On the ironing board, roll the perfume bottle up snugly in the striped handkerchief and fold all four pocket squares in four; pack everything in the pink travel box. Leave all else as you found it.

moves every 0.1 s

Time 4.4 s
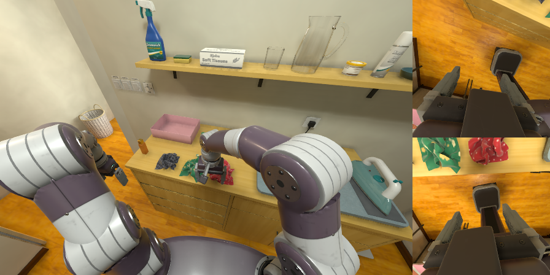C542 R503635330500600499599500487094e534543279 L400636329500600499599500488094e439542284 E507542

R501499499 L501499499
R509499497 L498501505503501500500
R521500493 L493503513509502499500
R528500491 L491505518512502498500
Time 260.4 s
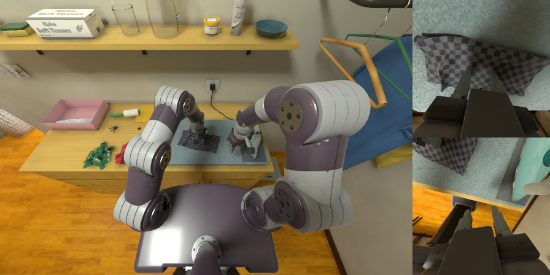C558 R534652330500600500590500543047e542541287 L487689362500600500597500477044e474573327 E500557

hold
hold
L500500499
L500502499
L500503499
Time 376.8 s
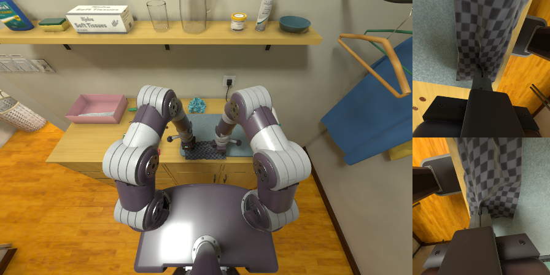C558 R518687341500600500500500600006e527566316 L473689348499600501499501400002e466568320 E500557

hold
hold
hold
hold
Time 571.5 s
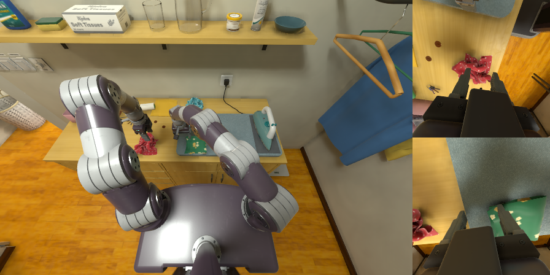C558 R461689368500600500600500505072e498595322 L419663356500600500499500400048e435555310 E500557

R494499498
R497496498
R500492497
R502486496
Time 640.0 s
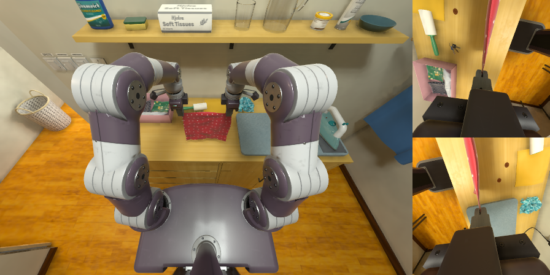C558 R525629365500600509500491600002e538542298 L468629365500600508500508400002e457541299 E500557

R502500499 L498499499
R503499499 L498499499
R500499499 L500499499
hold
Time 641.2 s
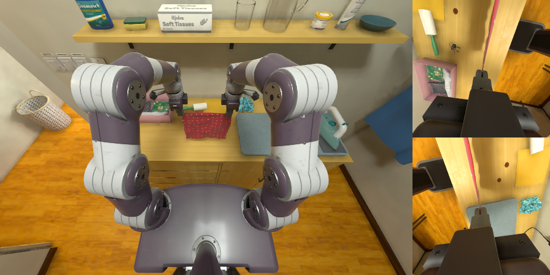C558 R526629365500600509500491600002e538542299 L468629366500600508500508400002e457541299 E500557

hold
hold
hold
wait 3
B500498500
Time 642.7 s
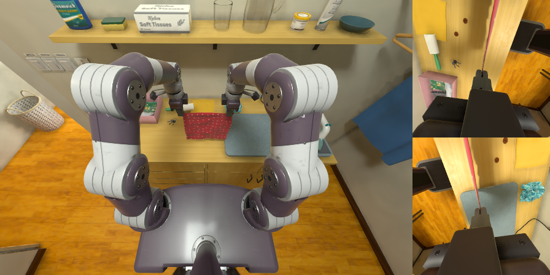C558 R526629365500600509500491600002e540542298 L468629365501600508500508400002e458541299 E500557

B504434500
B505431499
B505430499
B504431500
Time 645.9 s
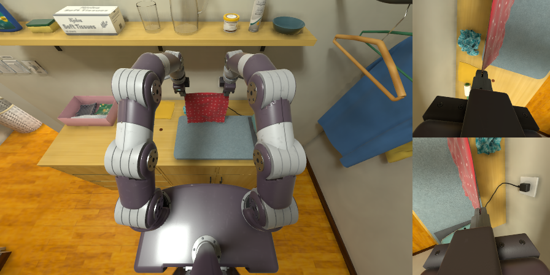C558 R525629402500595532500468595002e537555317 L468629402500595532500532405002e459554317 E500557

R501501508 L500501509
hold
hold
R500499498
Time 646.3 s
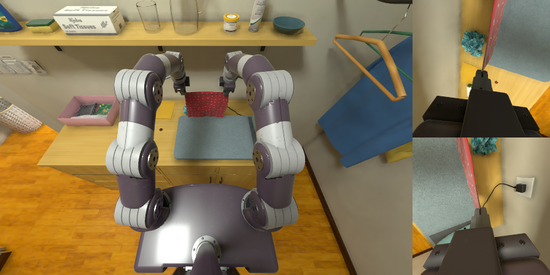C558 R525629404500594534500466594002e537556318 L468629404500594534500534406002e459555318 E500557

hold
hold
hold
R500502495 L499502495
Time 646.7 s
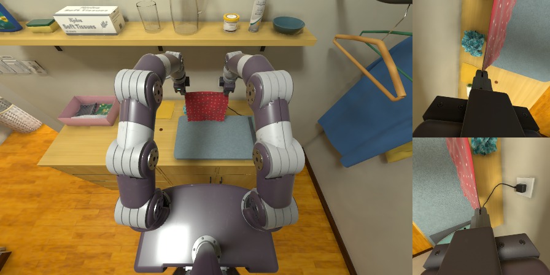C558 R525629404500594534500466594002e537557318 L468629404500594534500534406002e459556318 E500557

R499505491499500499500 L499505491499499501500
R499508488 L499508488
R500509488499499500500 L499510487498500500500
R500511486498499500500 L499511486498500500500
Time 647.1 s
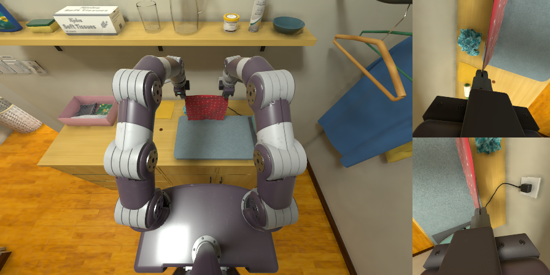C558 R525633401500594533500467594002e536555317 L468633401500594533500533406002e459554317 E500557

R500513484497500500500 L499513484497500500500
R500514482497500500500 L500515482497500500500
R500516481497500500500 L500515481497500500500
R500516480497500500500 L500517480497500500500
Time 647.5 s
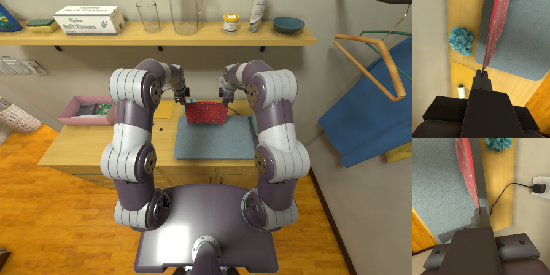C558 R525639394500596529499471596002e536554315 L467639393500596529500529404002e459553315 E500557

R500517480496500500500 L500517480497500500500
R500517480496500500500 L500518479496500500500
R500519479496500500500 L500518480496500500500
R500520479497500500500 L500520479496500500500
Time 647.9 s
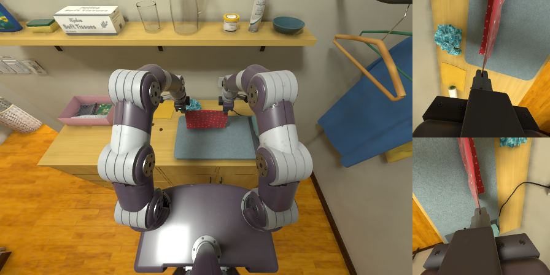C558 R525647385500597524500476597002e536554314 L467647385500597524500524403002e459553314 E500557

R501520478497500500500 L500520478496500500500
R501520478496500500500 L500520478496500500500
R500520478496500500500 L500519478497500500500
R500519479496500500500 L500519478497500500500
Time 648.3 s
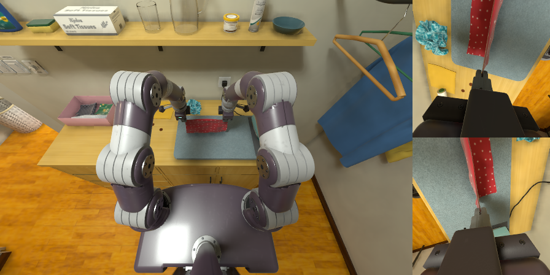C558 R525657376500598519500481598002e536555314 L467656376500598519500519402002e459554314 E500557

R500518479497500500500 L500519479496500501500
R500518480497500500500 L500518480496500501500
R501518480496500500500 L501517481497500500500
R501517480496500500500 L500517480497500500500
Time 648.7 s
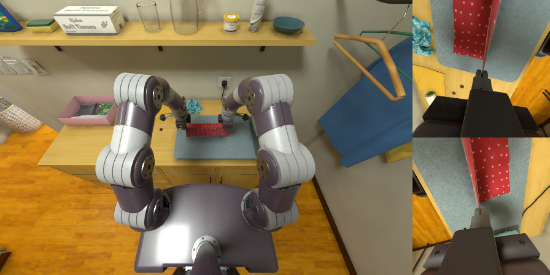C558 R525665368500599514500486599002e535556314 L467665368499599514500514401002e460555314 E500557

R500516481496500500500 L500517481496500500500
R500516482496500500500 L500516481496500500500
R500515482497500500500 L500515482496500500500
R500514482497500500500 L500514482496500500500
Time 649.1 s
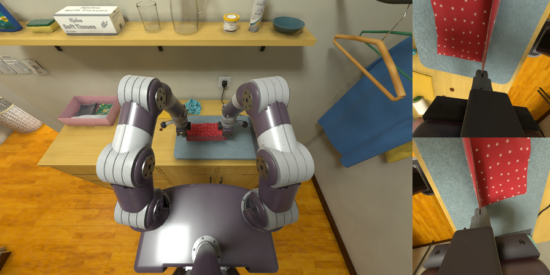C558 R525672361500600509500491600002e534559315 L467672360499600508500508400002e461558316 E500557

R500512482497500500500 L500512483497500500500
R500510483497500500500 L500510483497500500500
R500509483497500500500 L500509483
R500509484497500500500 L500508484498500500500
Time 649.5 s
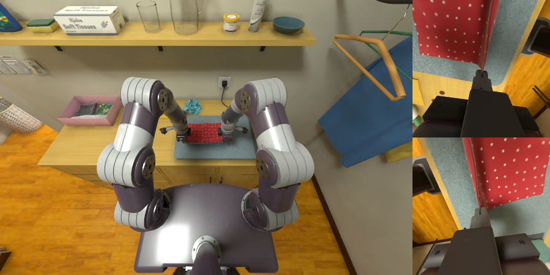C558 R525677354500600504500496600002e534560316 L467677353499600504500504400002e461559316 E500557

R500508484497500500500 L500508484497500500500
R500506484 L500507483497500500500
R500505483498500500500 L500505483498500500500
R500504482 L501503482
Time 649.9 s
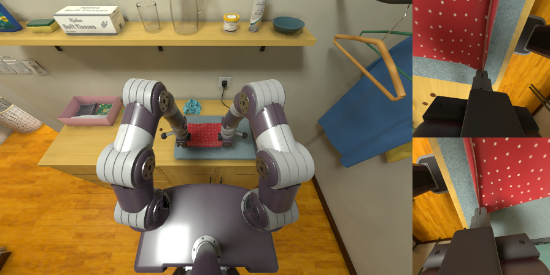C558 R525680347500600501500499600002e533561315 L467680347499600501500501400002e462560316 E500557

R500503481 L501502481
R500501480 L500502481
R500501480 L500502480
R500501479 L500501479
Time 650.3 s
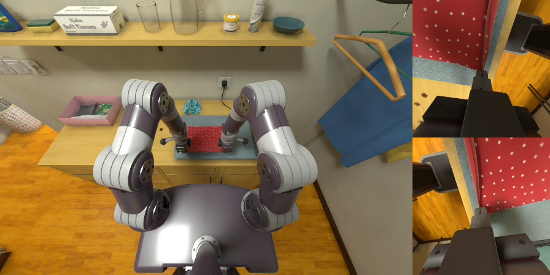C558 R525681339500600501500499600002e532560313 L468681339499600501500501400002e462559314 E500557

R500500480499500500500 L500500480499500500500
R500500487 L500499487
hold
hold
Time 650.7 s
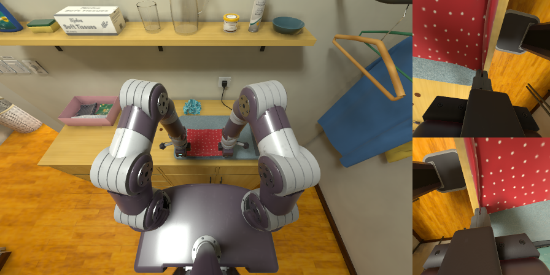C558 R525682334501600500500500600002e532559312 L467681334499600500500500400002e463558312 E500557

R500499499
hold
hold
hold
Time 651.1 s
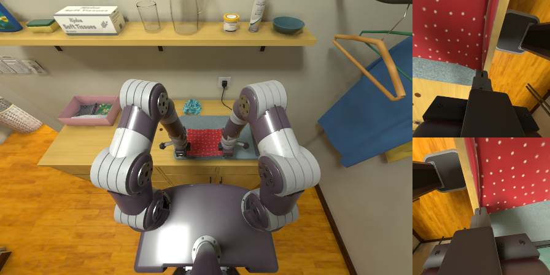C558 R525682334501600500500500600002e532559312 L467681334499600500500500400002e463558312 E500557

hold
R500494504 L500494504
R500488509 L500489508501500499500
R500485512501500500500 L500486511
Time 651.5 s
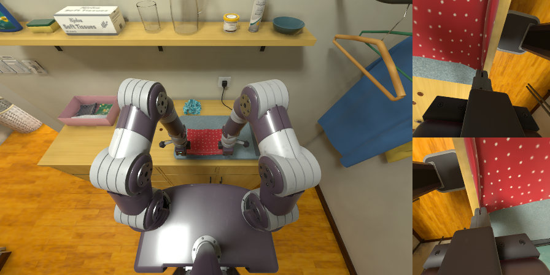C558 R525679336500600500500500600002e532557311 L467679336500600500500500400002e462557311 E500557

R500485513 L500486513
R500485516 L500485516
R500485519 L500484519
R501486521 L500486521
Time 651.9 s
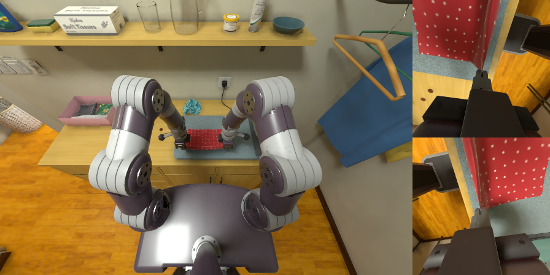C558 R525673343500600501500499600002e534555310 L468673343500600500500500400002e461554311 E500557

R501489522 L500489522
R500494524 L500494524
R500498525 L500498525
R500500525 L500500525
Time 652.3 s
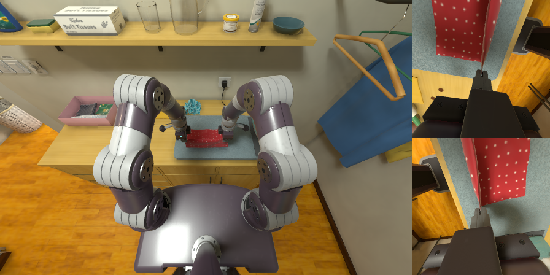C558 R525670354500600500500500600002e534557314 L468670353500600500500500400002e460556314 E500557

R500500524 L500500525
R500503523 L499503523
R501507521 L500507521
R501511519 L500511519
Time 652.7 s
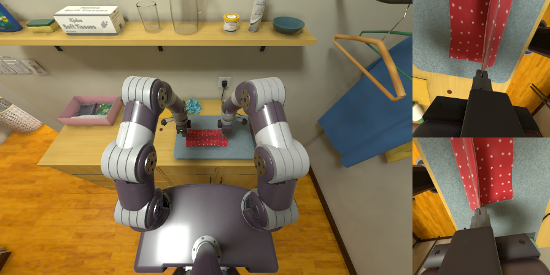C558 R525672364500600500500500600002e534562319 L468672364500600500500500400002e460561320 E500557

R500513518 L500513519
R500514517 L500514517
R500515515 L500515515
R500515512 L500514512
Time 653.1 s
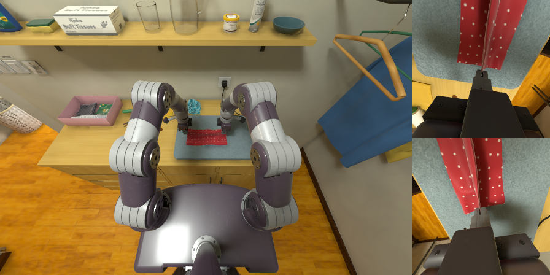C558 R525679371500600500500500600002e534570325 L468679371500600500500500400002e461569325 E500557

R500513510 L500513510
R500510508 L500510508
R500508506 L500508506
R501506504 L500506504
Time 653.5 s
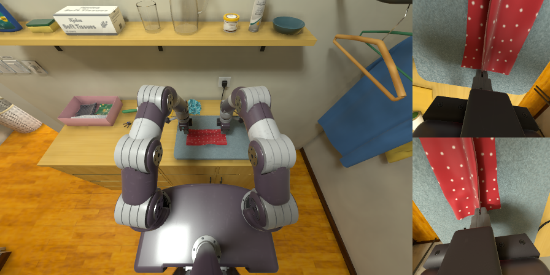C558 R525684375500600500500500600002e534575328 L468684375500600500500500400002e461574329 E500557

R501504502 L500505502
R500502501
hold
hold
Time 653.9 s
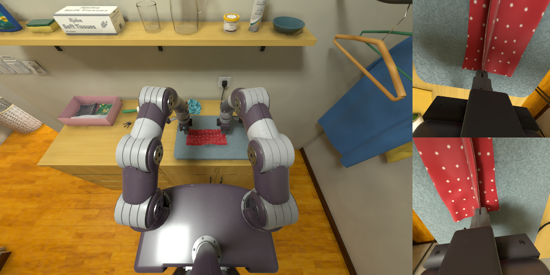C558 R525685376500600500500500600002e534577329 L468685376500600500500500400002e461576330 E500557

hold
R500499501500501500540 L500499503500500500540
R500499505500501500540 L499499506500500500540
R500500507500500500535 L499500507500500500540
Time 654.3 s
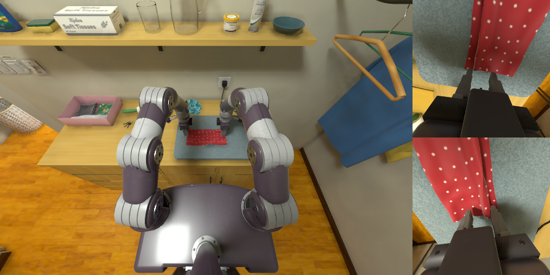C558 R525685378500600500500500600053e534577330 L467685378500600500500500400049e461576330 E500557

R500500506 L500500507500500500514
R501499506 L500499507
R501499506 L500498507
R500499507 L500499507
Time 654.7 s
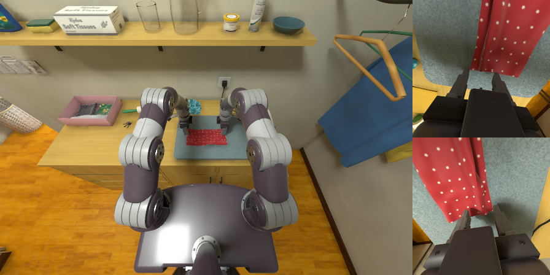C558 R525685381500600500500500600054e534579331 L467685381500600500500500400054e460579332 E500557

R500499506 L500500506
L500499504500501500500
hold
R500499499
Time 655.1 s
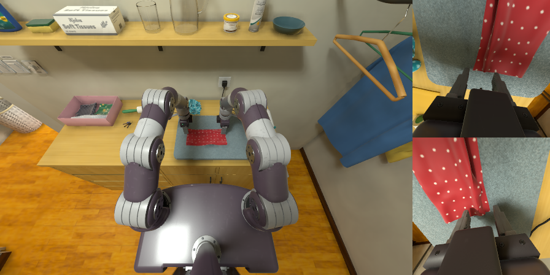C558 R525685382500600500500500600054e534581332 L467685383500600500499500400054e460580332 E500557

hold
R500499500 L501499499
R498500503 L504500502
R497500506 L506501505500499500500
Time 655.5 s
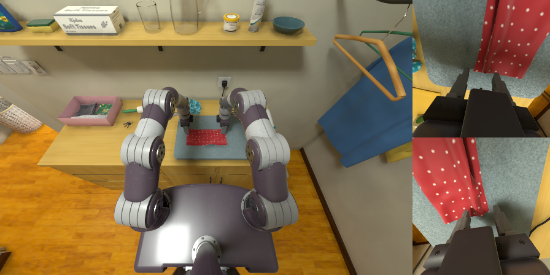C558 R525686384500600500500500600054e534581332 L469685384500600500499500400054e461581333 E500557

R497501507 L506502506
R498502506500500501500 L505503505
R499504505 L503503504
R500505504 L501504503
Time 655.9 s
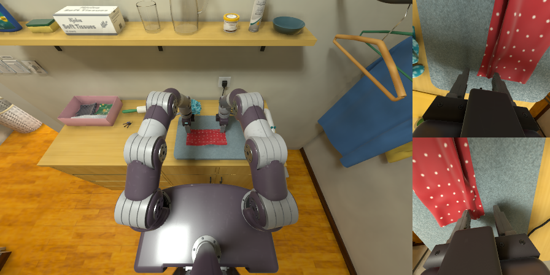C558 R524687387499600500500500600054e534585334 L470687386500600500500500400054e462584334 E500557

R500506502 L500506502
R500507501 L500507501
L500504500
R500501500
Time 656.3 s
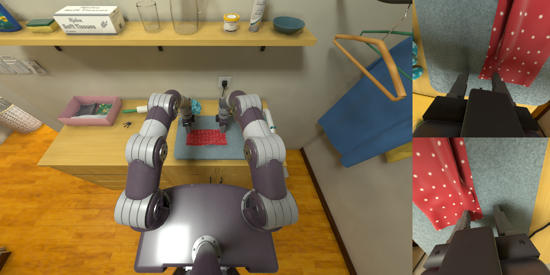C558 R524690387499600500500500600054e534588334 L470690387500600500500500400054e462586335 E500557

hold
hold
hold
L500500499
R500500499
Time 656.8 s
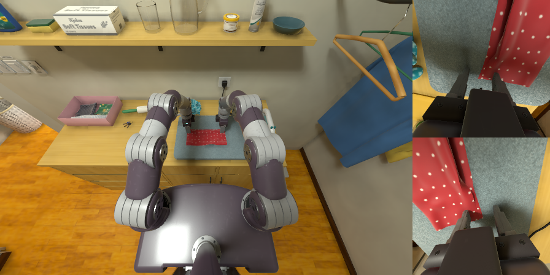C558 R524690388499600500500500600054e534588335 L470690387500600500500500400054e462587335 E500557

L500501499
R500500499
R500500500 L500500500
R501501501 L500500502
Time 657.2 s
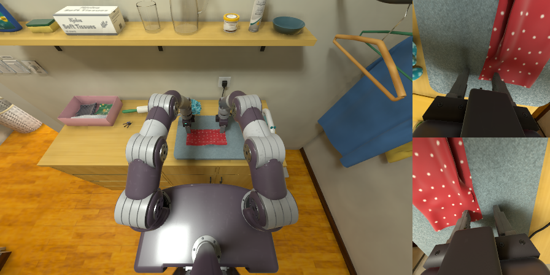C558 R524690388499600500500500600054e534588335 L470690388500600500500500400054e462587335 E500557

R501501502 L500500503
R500500502 L500500503
R500500502 L500500502
R501500502 L499500502
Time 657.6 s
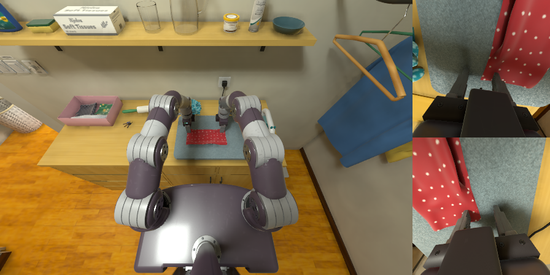C558 R524690389499600500500500600054e534590336 L470691389500600500500500400054e462589336 E500557

L499500502
L500500501
R500500500
hold
R500499500 L500499499
R499493499 L499494499
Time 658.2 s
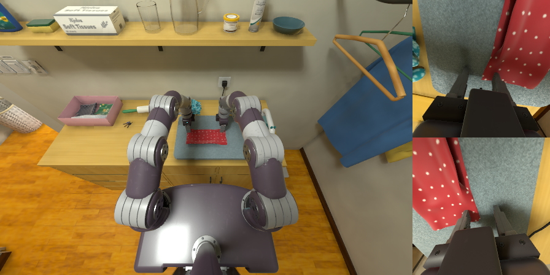C558 R524690390499600500500500600054e534590336 L470691390500600500500500400054e462589336 E500557

R498487498 L498488498
R497485497500500499500 L497484496501500500500
R495488496 L496483495
R490492497 L493484495
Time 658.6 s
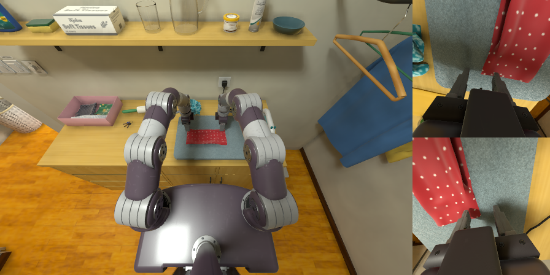C558 R523685389500600500500500600054e533586334 L469685389500600501500501400054e461584334 E500557

R485497498 L489484494
R477499498 L483484493
R471499498 L478485491
R467498498501500500500 L475485489
